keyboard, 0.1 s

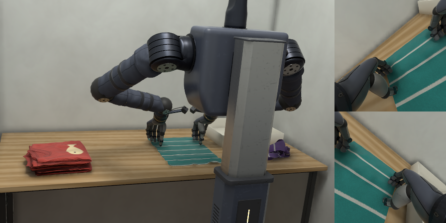R 189 584 1815, -4 100 0, -34 -1 94, 44, tips 15 18 125, 21 76 125, 4 77 126, -13 77 122, -28 79 109. L 6 584 1753, 3 100 2, 28 1 -96, 44, tips 15 -18 124, 21 -76 125, 4 -77 125, -13 -77 122, -28 -79 109. Base. Camera 610, 2 24 97, 100 -7 0

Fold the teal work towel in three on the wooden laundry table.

R> f3 x1 L> f3
